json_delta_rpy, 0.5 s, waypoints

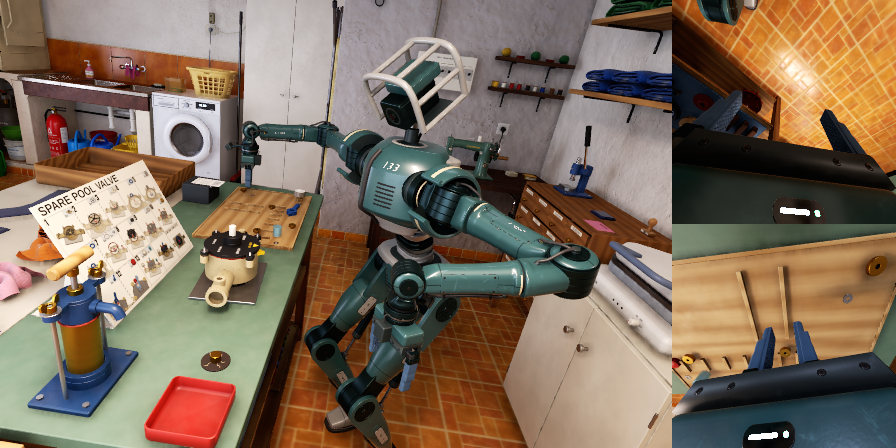R 324 -599 927, 0 1 -100, -37 -93 -1, 27. L 281 403 853, 0 0 -100, 0 100 0, 110. Base. Camera 737 931 1437, -44 -81 -38, -90 43 12

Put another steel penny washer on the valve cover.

{"right": {"position": {"x": -50.5, "y": -110.6, "z": -57.0}, "rotation": {"roll": -0.3, "pitch": -0.1, "yaw": 0.0}}, "left": {"position": {"x": -0.1, "y": -0.3, "z": 0.2}}}
